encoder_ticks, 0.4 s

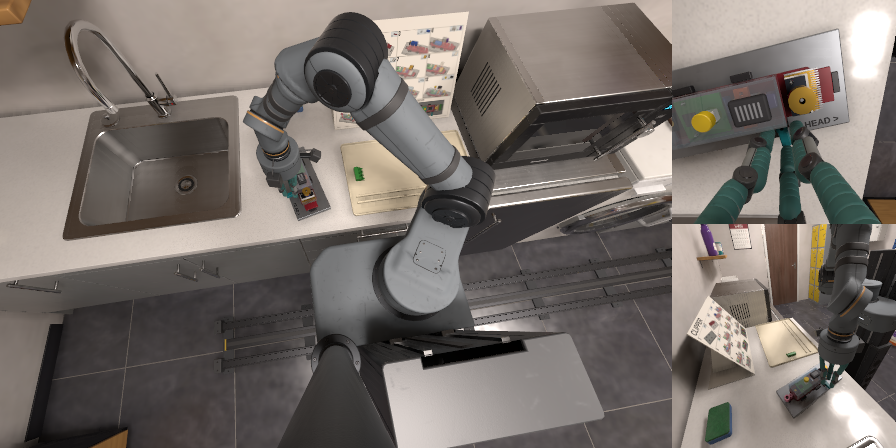R joints 36 -93 45 100 -11 41 -86, 398 239 52, 0 0 -100, -73 -68 0, 21. Torso joints 869. Base. Camera -5 161 766, 36 -5 -93, -15 -99 0
2455,986,2556,3181,1927,2519,1064,21,869,0,0,2048

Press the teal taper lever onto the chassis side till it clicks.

2458,987,2555,3184,1928,2518,1059,0,869,0,0,2048
